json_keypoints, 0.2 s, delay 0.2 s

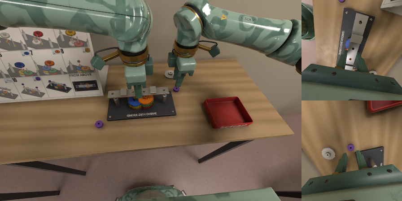R 523 -136 63, 0 0 -100, -100 0 0, 28. L 459 11 95, 0 0 -100, 100 1 0, 27. Base. Camera 202 -7 402, 57 -5 -82, -9 -100 0
{"right": {"points": [522.9, -135.8, 182.7, 547.0, -135.7, 62.7, 498.8, -135.7, 62.7]}, "left": {"points": [458.4, 11.2, 214.9, 482.4, 11.2, 95.0, 435.3, 10.6, 94.8]}, "base": [0.0, 0.0, 0.000]}

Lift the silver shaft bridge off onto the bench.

{"right": {"points": [494.8, -62.6, 219.5, 518.6, -62.7, 99.5, 470.5, -62.8, 99.6]}, "left": {"points": [436.4, 92.5, 224.7, 456.2, 92.4, 104.8, 417.8, 91.9, 104.6]}, "base": [0.0, -0.1, 0.000]}
